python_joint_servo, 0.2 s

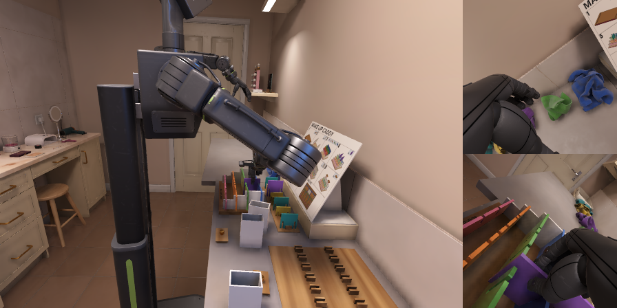R joints 58 29 -98 109 49 -35 8, 360 67 102, 3 12 -99, 14 98 12, 0, tips 12 33 104, 19 45 105, 4 44 105, -9 35 47, -18 35 43. L joints 41 118 -35 126 99 -50 23, 387 417 417, 0 0 -100, -100 0 0, 81, tips 13 10 103, 18 -89 104, 3 -89 105, -11 -90 102, -24 -88 86. Torso joints 933. Base. Camera 56 -761 497, 23 93 -30, 97 -23 4
right.servo_j([1.009, 0.500, -1.706, 1.905, 0.848, -0.612, 0.137])
right.gripper.move(0.000)
right.move_thumb(0.012, 0.033, 0.104)
right.move_index(0.019, 0.045, 0.105)
right.move_middle(0.004, 0.044, 0.105)
right.move_ring(-0.009, 0.035, 0.047)
right.move_little(-0.018, 0.035, 0.043)
left.servo_j([0.712, 2.065, -0.608, 2.193, 1.732, -0.877, 0.393])
left.gripper.move(0.081)
left.move_thumb(0.013, 0.010, 0.103)
left.move_index(0.018, -0.089, 0.104)
left.move_middle(0.003, -0.089, 0.105)
left.move_ring(-0.011, -0.090, 0.102)
left.move_little(-0.024, -0.088, 0.086)
torso.move(0.933)
base.move(0.000, 0.000, 0.000)

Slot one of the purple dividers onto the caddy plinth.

right.servo_j([0.997, 0.493, -1.713, 1.881, 0.844, -0.597, 0.127])
right.move_thumb(0.016, 0.063, 0.088)
right.move_index(0.016, 0.028, 0.096)
right.move_middle(0.004, 0.029, 0.096)
right.move_ring(-0.009, 0.036, 0.047)
left.servo_j([0.711, 2.064, -0.607, 2.192, 1.732, -0.877, 0.393])
